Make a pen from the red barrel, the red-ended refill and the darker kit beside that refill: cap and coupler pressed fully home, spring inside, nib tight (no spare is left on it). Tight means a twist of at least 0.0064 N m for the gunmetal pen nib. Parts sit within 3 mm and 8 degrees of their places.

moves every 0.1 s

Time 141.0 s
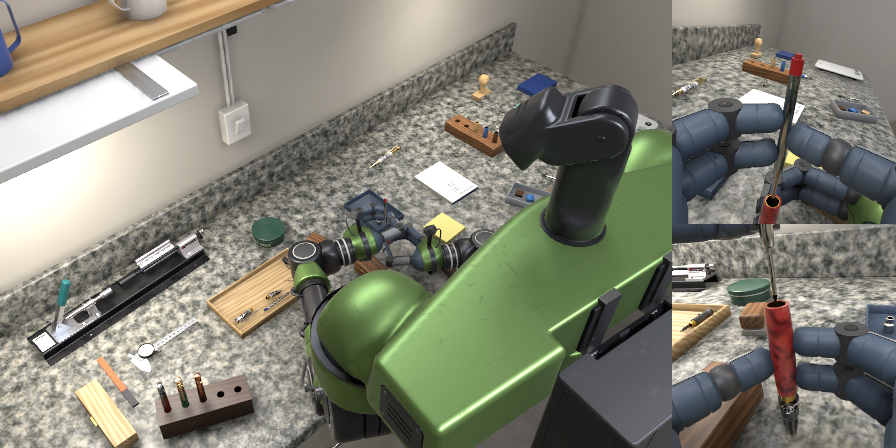C544 R527787532413505548548500588009t500487629i512512630m488513630e599766437 L528765533554500584583487446002t500510629i512492630m488490630e500752412

L500501499
L500504499
L500507498
L501509498
L501510498
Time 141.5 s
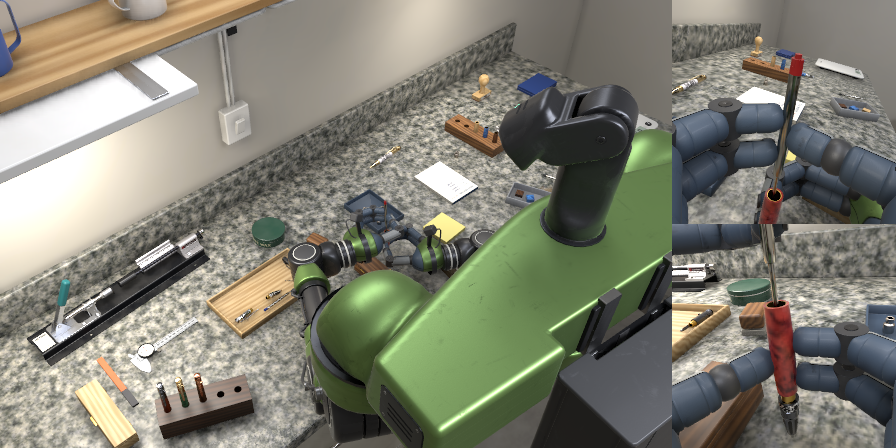C544 R527787532413505548548500588009t500487629i512512630m488513630e599766437 L529767533554500584583487446002t500510629i512492630m488490630e500751412

L501511498
L501512498
L501511498
L501510498
L500508498
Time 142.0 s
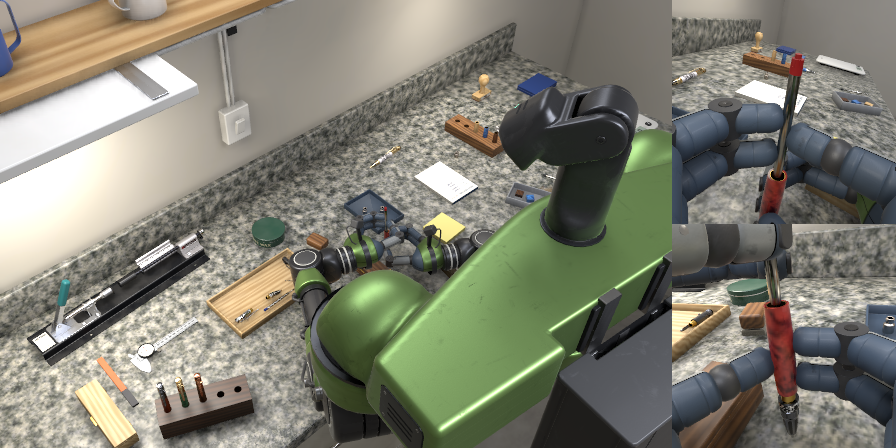C544 R527787532413505548548500588009t500487629i512512630m488513630e599766437 L529772533554500584583487446002t500510629i512492630m488490630e500750414

L500505498
hold
hold
hold
Lt500498499i500502499
Lt500499500i500501500m500501500
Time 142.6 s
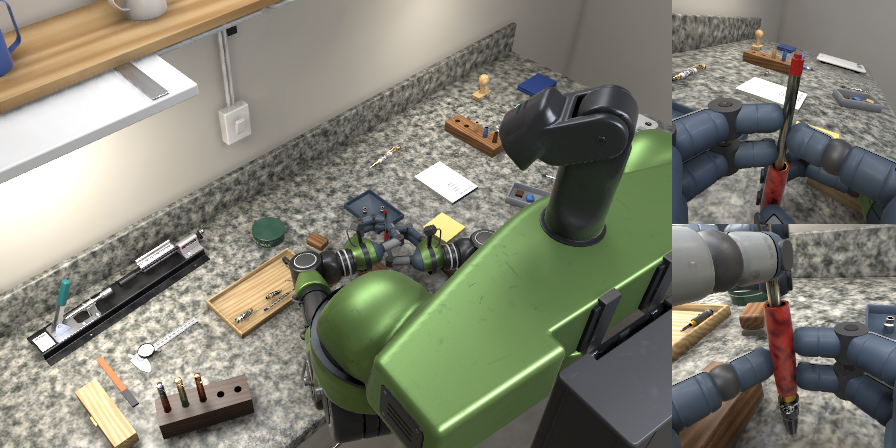C544 R527787532413505548548500588009t500487629i512512630m488513630e599766437 L529773533554500584583487446002t500510629i512491630m488490630e500750414

Lt500501500i500499500m500499500
Lt500502500i500498500m500498500
Lt500503500i500497500m500496500
Lt500504500i500496500m500496500
Li500496500
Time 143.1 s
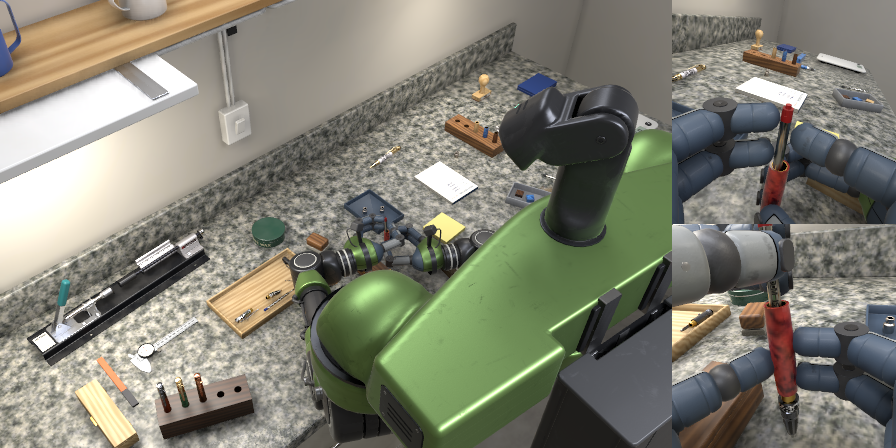C544 R527787532413505548548500588009t500487629i512512630m488513630e599766437 L529773533554500584583487446007t500512630i512489631m488487630e500750414

Lm500499500
hold
hold
L498499495t500504500i500496500m500497500
L495499491t500505500m500496500
L489499486499500500500
